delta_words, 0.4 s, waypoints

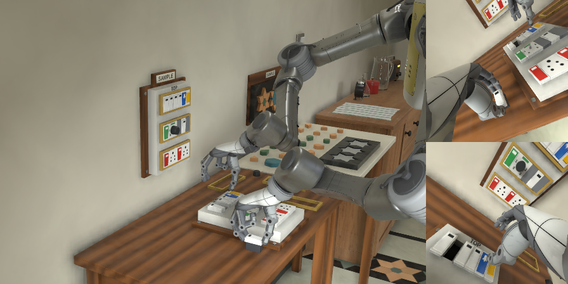R 28 558 1433, -15 99 9, -85 -17 49, 68, tips 12 9 134, 26 93 136, 7 93 135, -11 44 71. L 113 592 1156, 0 100 0, 90 0 -44, 39, tips 14 -21 134, 26 -76 135, 7 -76 135, -11 -46 60. Camera 647, 1 29 96, 100 -2 0

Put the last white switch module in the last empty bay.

R right 3 away 22 tipnear 1 cw 1 open 15t499493500i500507500m500508500r500500500 L left 7 up 11 away 19 close 15t503469492i498516496m499515495r500501501
